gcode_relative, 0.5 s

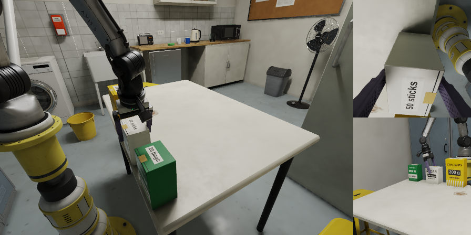R 291 -130 92, 0 31 -95, -100 0 0, 80. Camera 205 -583 387, 41 77 -48, 87 -48 -3

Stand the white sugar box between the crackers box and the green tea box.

G91 G1 X0.1 Y0.0 Z95.5
